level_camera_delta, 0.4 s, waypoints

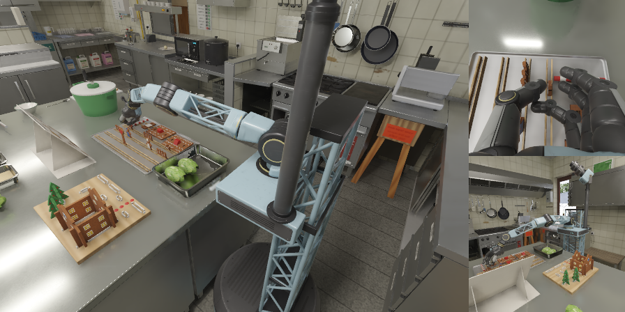R -682 716 1419, -49 77 41, 63 -1 78, 22, tips 0 -13 176, 30 33 178, 0 32 178, -30 -18 150. Base. Camera 794, 2 57 82, 100 -3 0

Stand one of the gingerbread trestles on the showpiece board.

R504530505t500500500i500500500m500500500r500499496 B500500500
